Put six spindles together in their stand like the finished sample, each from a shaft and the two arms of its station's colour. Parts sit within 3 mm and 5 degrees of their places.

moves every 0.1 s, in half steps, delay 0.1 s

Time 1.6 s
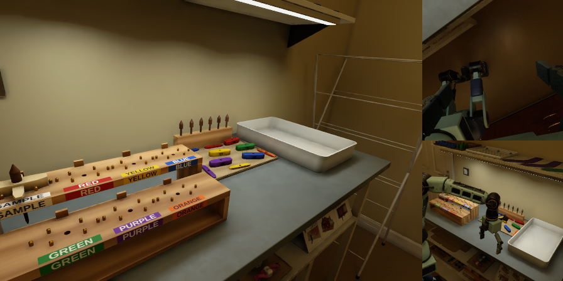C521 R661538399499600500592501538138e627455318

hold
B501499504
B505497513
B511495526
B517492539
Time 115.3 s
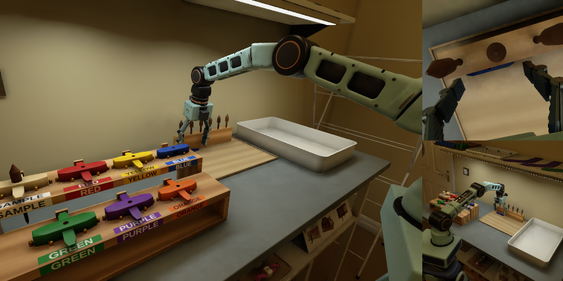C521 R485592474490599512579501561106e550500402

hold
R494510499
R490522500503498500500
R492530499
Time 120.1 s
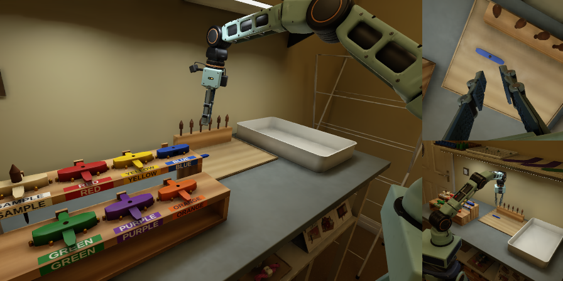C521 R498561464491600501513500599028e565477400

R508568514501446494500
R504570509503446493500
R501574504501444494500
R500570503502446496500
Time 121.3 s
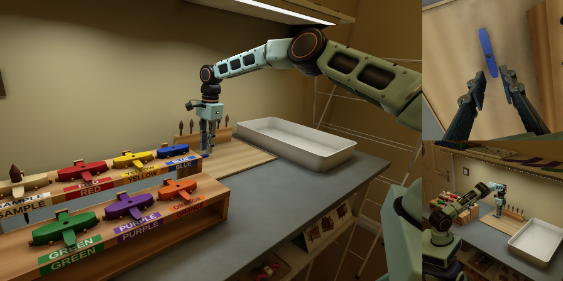C521 R500591467500600499438501578028e560497408

R498526501
R498522501
R500514500
hold
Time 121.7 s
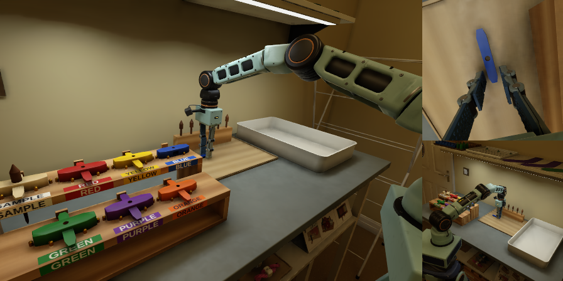C521 R499596467500600499438501579028e559500408

hold
R500500500500500500472
hold
hold
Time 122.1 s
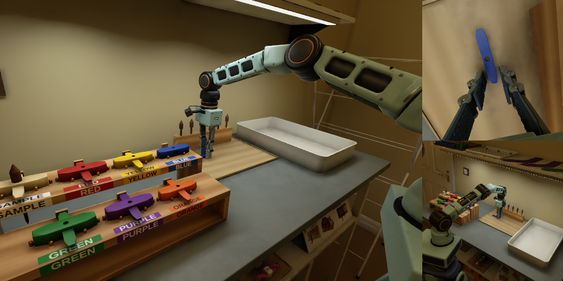C521 R499596467500600499438501579023e559500408

hold
hold
hold
hold
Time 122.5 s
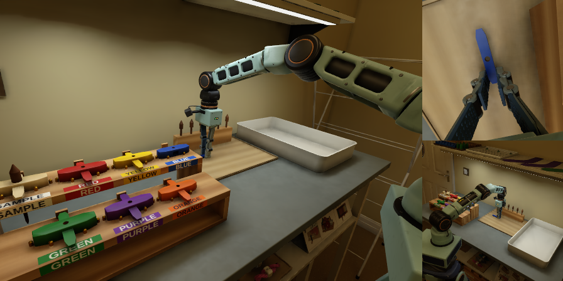C521 R499596467500600499438501579015e559500408

hold
R499474496500502500500
R499446486500506500500
R497424458503524500500
R496420429502542499500
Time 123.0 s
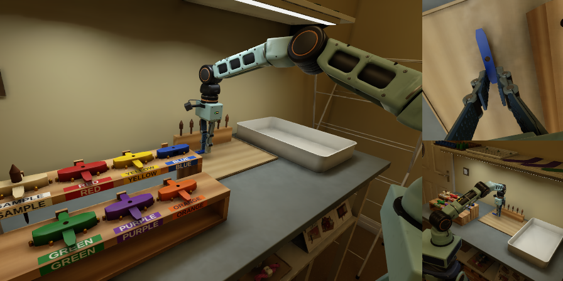C521 R499589465500600499441500581015e560496407

R493418409499550498500e516400451
R493428401499552498500
R492436397499552498500
R491440393499552498500
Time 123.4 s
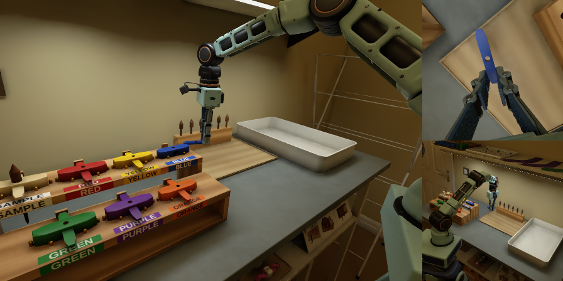C521 R498572445500600501476499597015e564474396

R492442390497552500500
R491444388497554500500
R491448388496554498500
R491452388498552497500
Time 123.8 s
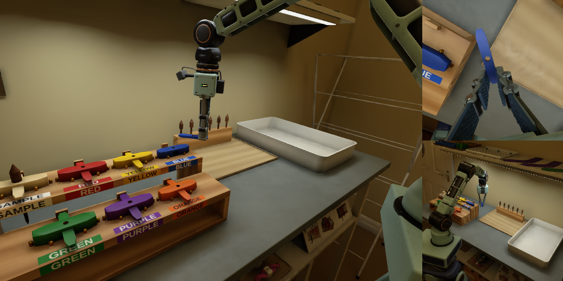C521 R496559421500600500516500599015e566457380

R491460388499550498500
R490466384497550500500
R491484385497550500500
R490504394497548500500
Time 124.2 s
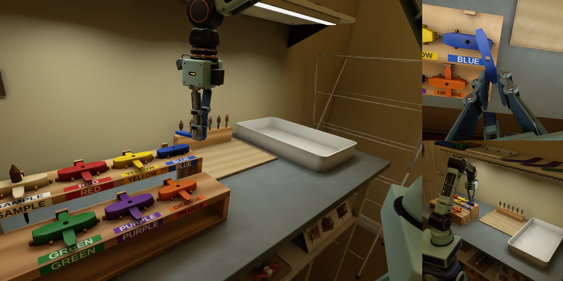C521 R494551396501600499552500585015e568448365

R493528421497542500500
R494546447497534500500
R497550472497526500500
R499538488499518498500
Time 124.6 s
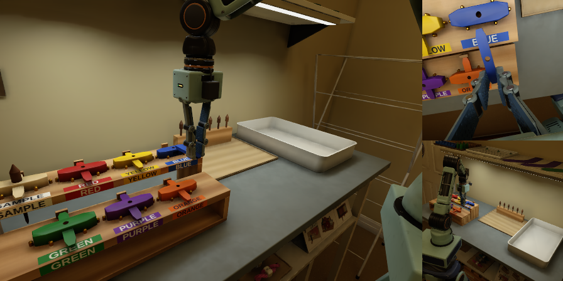C521 R493558380502600498574500567015e566446358

R500520500500508500500
hold
R500500500
hold
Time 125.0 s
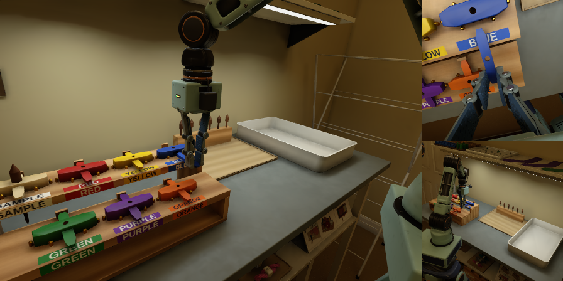C521 R493562380502600498578500562015e564447358

hold
hold
R496504505501500502500
R494508509502500503500
R491506514502500503500
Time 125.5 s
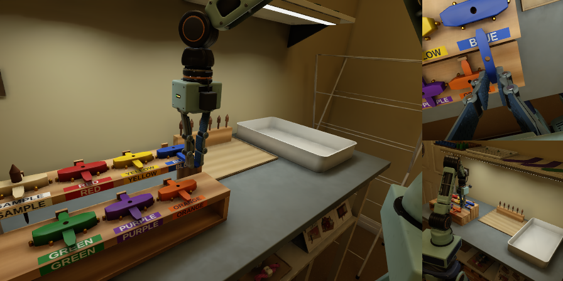C521 R492562380501600498578500562015e564447358

R487502517
R489500513
R493500507
R495500506
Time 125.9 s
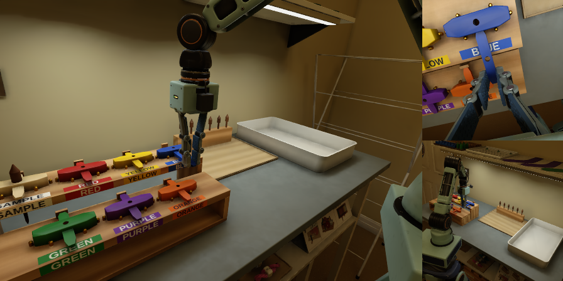C521 R490563383500600499578501563015e563449360

R495500506
R495500506
R493500507
R487500517
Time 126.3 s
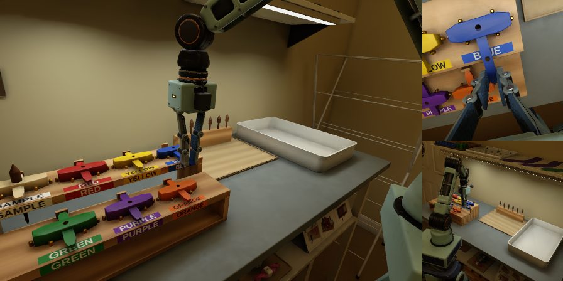C521 R489563385500600499578501562015e562449360

R478500528
R475500533
R476502532
R480500524
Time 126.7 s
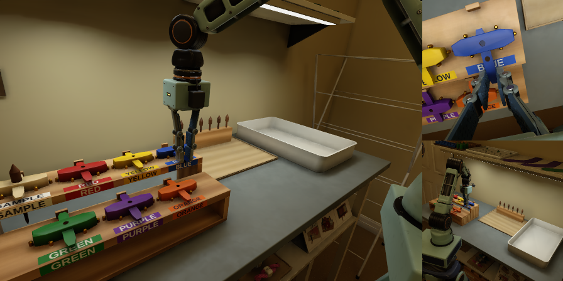C521 R485563390500600499578501563015e559452363

R486500518
R494500509
hold
hold
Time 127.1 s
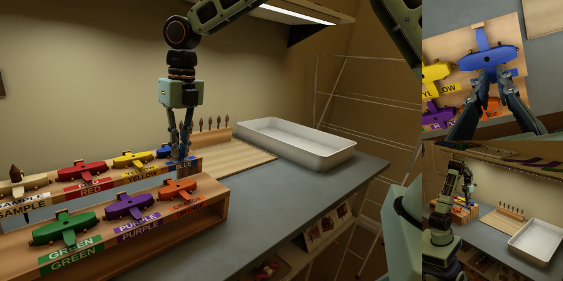C521 R482563394500600499578501562015e556455365

hold
R500500500500500500510
R500500500500500500509
hold
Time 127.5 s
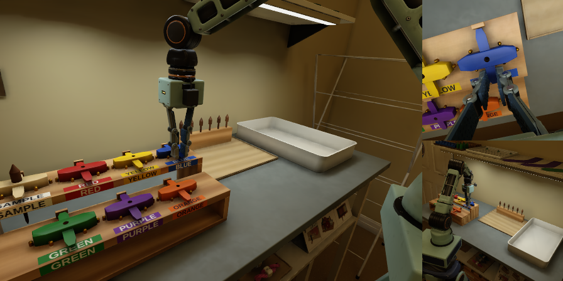C521 R482563394500600499578501562015e556455365

hold
R500498500
R500480500
R499464506
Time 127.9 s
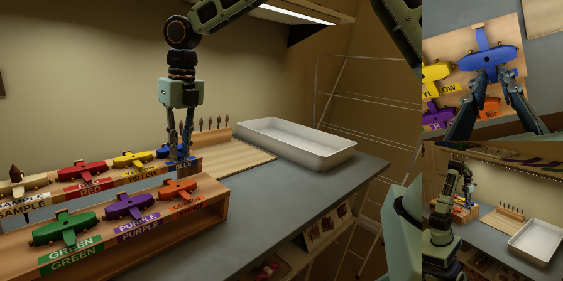C521 R482563394500600499578501562024e556455365

R497466530504500502500
R495478561506500505508e507506520
R490490596507500507500e503516535
R488494623511500509500e496524542
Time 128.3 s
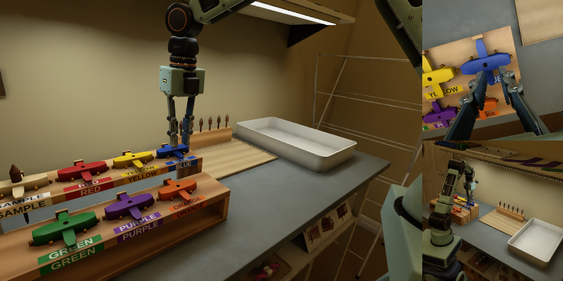C521 R481557400498600502578500563024e558454366

R487498628513500511500
R488500630513502511500
R488500630513502511500
R486500631514500509500
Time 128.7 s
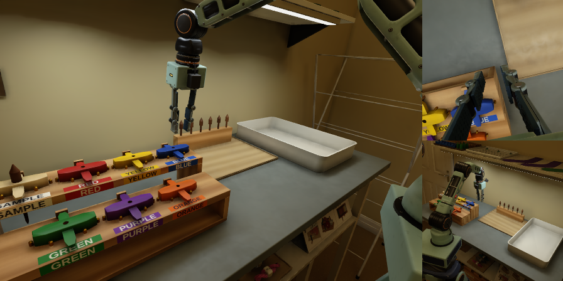C521 R478556428491599510578501562032e557461376

R487502633515500511500
R488504630514500512500
R489508621513500511500
R489512604511500509500
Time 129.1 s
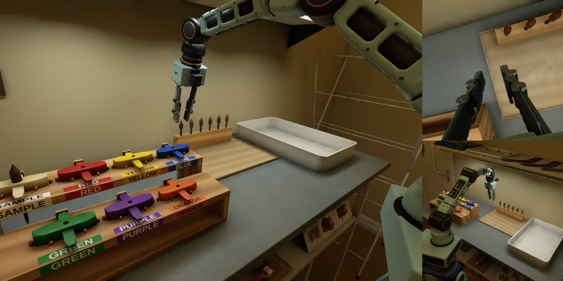C521 R476556456484597519578501562032e554473388

R491516576510500507500
R492518550509500506500
R495512524
hold
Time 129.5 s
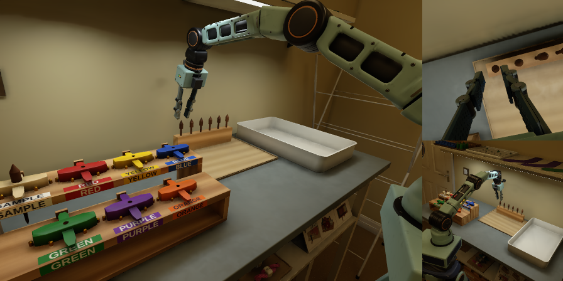C521 R474560474479595525578501562032e552485395

hold
hold
hold
R500520503
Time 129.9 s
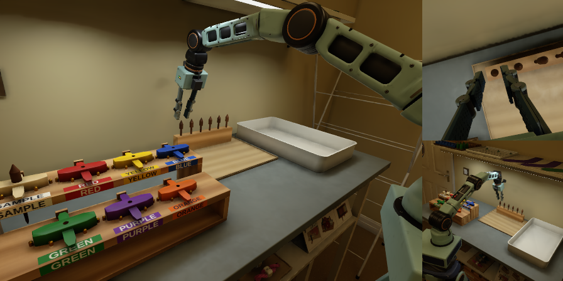C521 R474560475479594526578501562032e552485396

R501540504
R500550503
R500540500
R502524499
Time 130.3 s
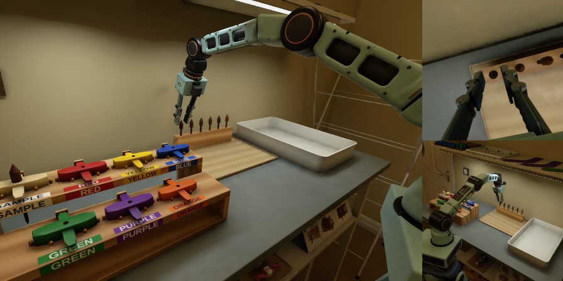C521 R474566476479594526578501562032e551487397

R500510500
hold
R500500500500500500468
hold
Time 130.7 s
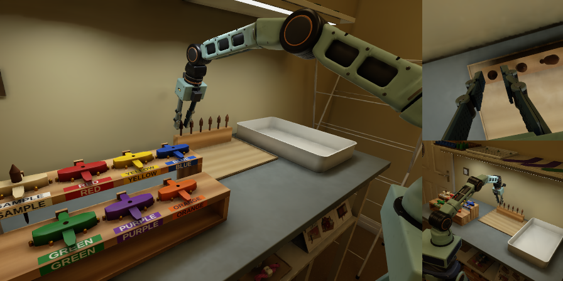C521 R474570475479594526578501562032e551488397

hold
hold
hold
hold
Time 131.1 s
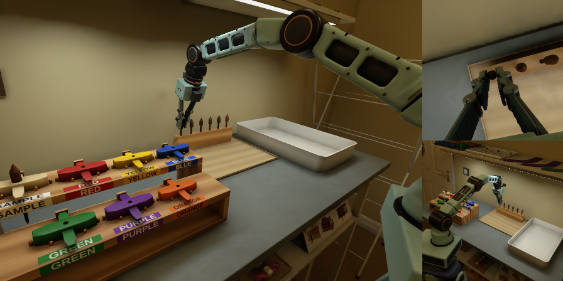C521 R474570475479594526578501562015e551488397

hold
hold
R500478500
R500456500
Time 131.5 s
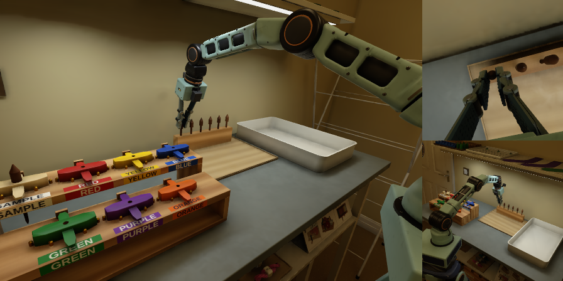C521 R474570475479594526578501562014e551488397

R500438497
R499430498
R500434500
R500446497
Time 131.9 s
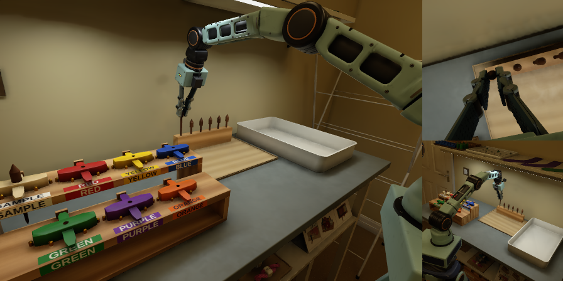C521 R474556475478594526578501562014e552485395

R504470475
R510490449
R519498417
R529502393
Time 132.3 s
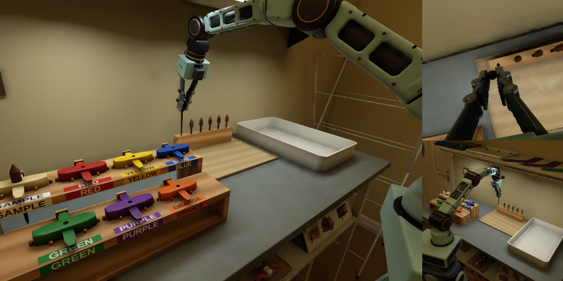C521 R475551468478594526578501562014e554477391

R536498383
R543492382e548420433
R548484386
R553474392
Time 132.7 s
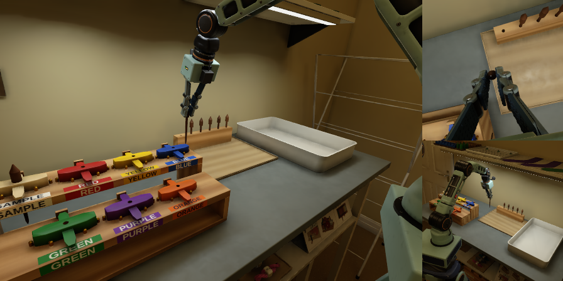C521 R483549443478594527578501562014e564456376

R551464394
R549456393
R536456393
R521458389
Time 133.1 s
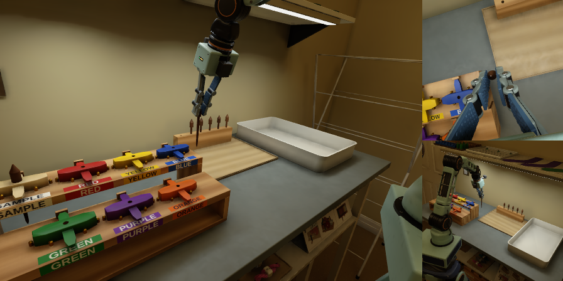C521 R494540420478594527578501562014e577442359

R500462387
R478470388
R456482388
R443490393
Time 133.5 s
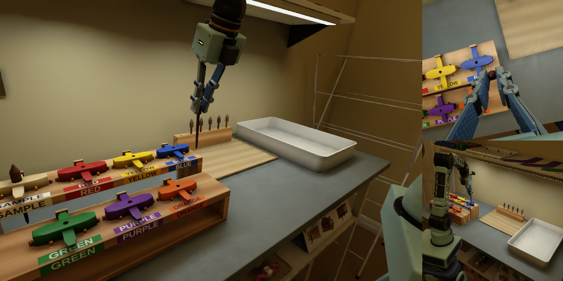C521 R492532395479594527578500562014e585437346

R431498397
R425504404
R421506404
R419508405
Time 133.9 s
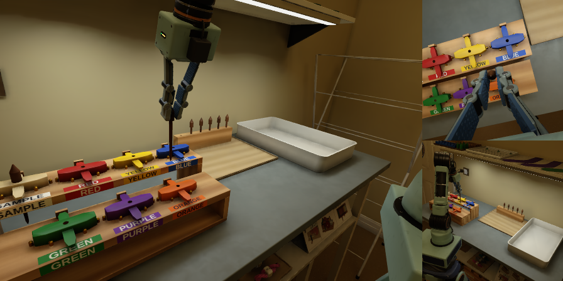C521 R477532373480594526578500562014e577439344

R422510409
R419510408
R418512407
R419514408
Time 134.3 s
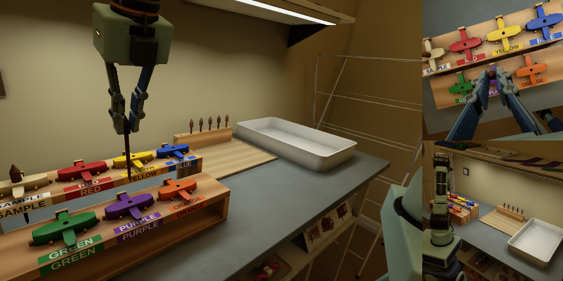C521 R460534352480594526579499562014e561446342

R427514417
R440514430
R456514450
R470512465
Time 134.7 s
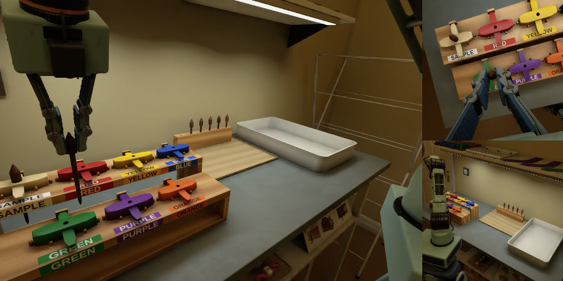C521 R445538335480594526578499562014e546456336

R485506483
hold
R500500500
hold
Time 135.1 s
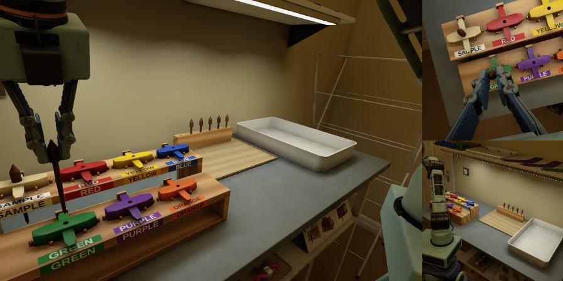C521 R442539332479594526578500562014e542460333

R500504500
R500516500e499502508
R498530501500500503500
R498538501
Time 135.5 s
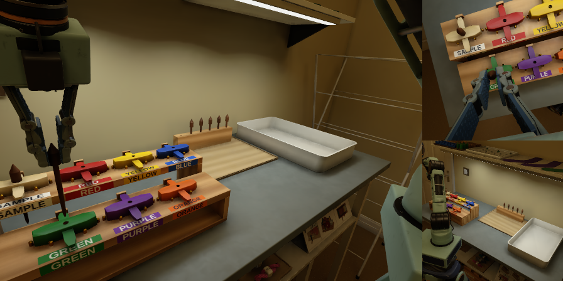C521 R442541332479594526578500562014e541460334

R500536500
R502538499
R500542500
R500554500
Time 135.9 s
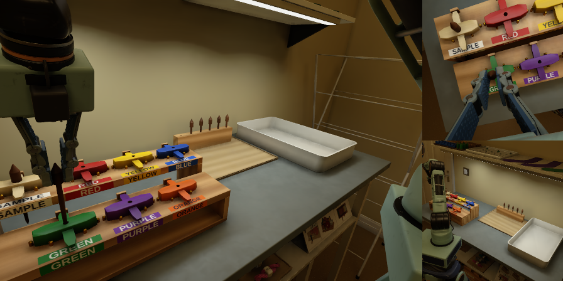C521 R442550332478594526578501562014e540461334

R500566497
R500568497
R500560500
R500544500
